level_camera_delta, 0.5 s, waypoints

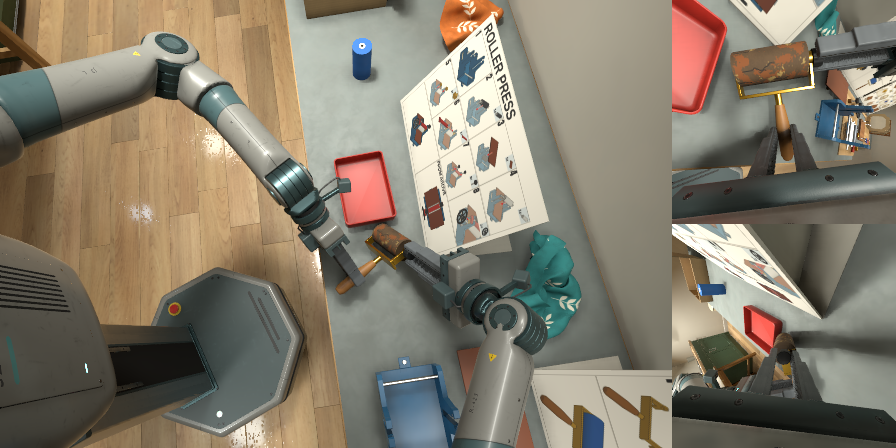R 117 781 153, -45 70 56, 13 66 -74, 26. L -2 837 119, 45 70 -55, 44 -71 -55, 23. Base. Camera 890, -5 96 27, 100 5 0

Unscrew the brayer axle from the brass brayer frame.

R499500500490516513511 L501499500500500500490 B500500500
